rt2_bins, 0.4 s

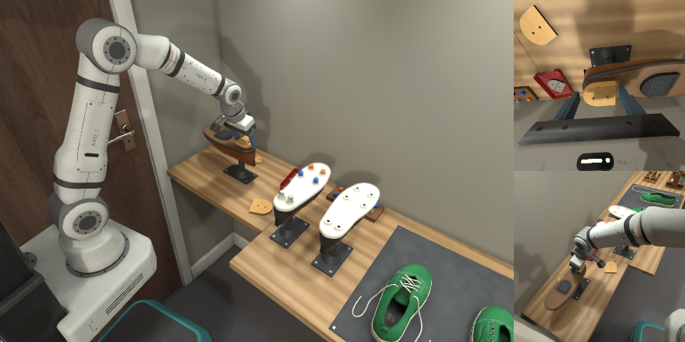R 607 -157 177, 33 -6 -94, 20 98 1, 74. Camera -224 -668 778, 70 39 -60, 48 -88 -1

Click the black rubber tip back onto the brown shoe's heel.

0 131 142 149 128 128 128 76
